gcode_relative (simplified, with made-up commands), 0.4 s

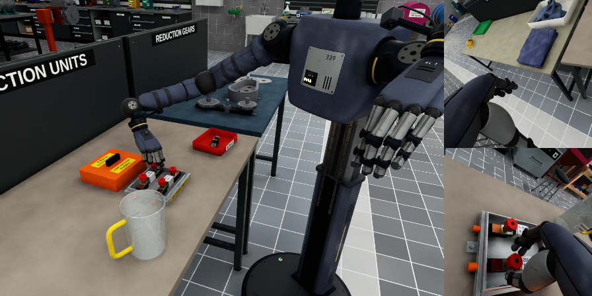R 503 -373 60, 1 1 -100, -12 99 1, 33, tips 15 23 124, 24 70 126, 7 70 126, -10 40 66, -21 39 60. L 439 370 447, 0 0 -100, -100 0 0, 96, tips 15 12 123, 21 -106 124, 4 -106 125, -13 -107 122, -28 -104 102. Base. Camera 864 549 659, -51 -71 -48, -82 58 2

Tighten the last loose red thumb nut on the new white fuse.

T1 G91 G1 X-0.4 Y-0.7 Z1.4 A-0.3 B-0.2 C28.6 S20.2
T1 M100 (thumb) 0.7 5.5 -0.1
T1 M100 (index) 0.0 -8.0 0.0
T1 M100 (middle) 0.0 -7.1 -0.2
